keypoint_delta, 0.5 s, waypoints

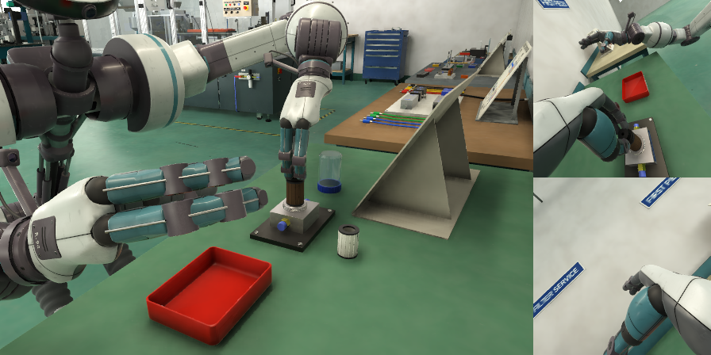R -49 142 337, 92 -5 39, 34 -40 -85, 119, tips 21 -13 152, 30 130 154, 6 130 155. L 52 266 720, -1 100 1, 20 -1 98, 18, tips 20 -38 153, 33 -76 154, 9 -77 154. Camera 393, -1 37 93, 100 2 0

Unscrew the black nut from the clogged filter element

R500500500 L499501502480500479518500514t503486497i499505498m500507497
